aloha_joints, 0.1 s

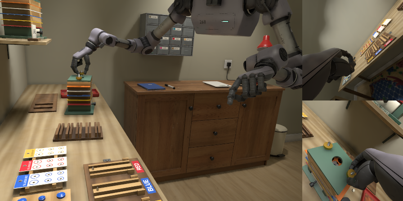R joints 3 48 100 35 -65 22, 498 -531 194, -1 0 -100, 97 -23 -1, 21, tips 14 28 124, 22 65 125, 5 64 125, -11 40 58, -27 38 54. L joints -15 27 124 2 -48 3, 471 387 220, 43 30 -85, -90 25 -36, 0, tips 32 -78 94, 26 -110 121, 5 -40 64, -11 -38 59, -27 -36 54. Torso joints 613. Base. Camera 1123 659 396, -68 -69 -26, -72 69 5
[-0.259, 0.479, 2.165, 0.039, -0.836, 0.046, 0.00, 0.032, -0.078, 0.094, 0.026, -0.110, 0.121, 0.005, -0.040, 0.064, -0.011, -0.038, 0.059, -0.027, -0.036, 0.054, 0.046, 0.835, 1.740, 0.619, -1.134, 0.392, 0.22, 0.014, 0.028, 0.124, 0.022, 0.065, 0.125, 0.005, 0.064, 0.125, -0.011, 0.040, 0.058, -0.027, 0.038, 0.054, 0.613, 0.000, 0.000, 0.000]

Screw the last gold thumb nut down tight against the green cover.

[-0.257, 0.480, 2.163, 0.040, -0.835, 0.046, 0.00, 0.032, -0.078, 0.094, 0.027, -0.110, 0.121, 0.005, -0.040, 0.065, -0.011, -0.038, 0.059, -0.027, -0.036, 0.054, 0.143, 0.630, 1.718, 0.189, -1.376, 0.793, 0.07, 0.018, 0.047, 0.119, 0.021, 0.056, 0.122, 0.005, 0.055, 0.121, -0.011, 0.041, 0.057, -0.027, 0.039, 0.053, 0.613, 0.000, 0.000, 0.000]
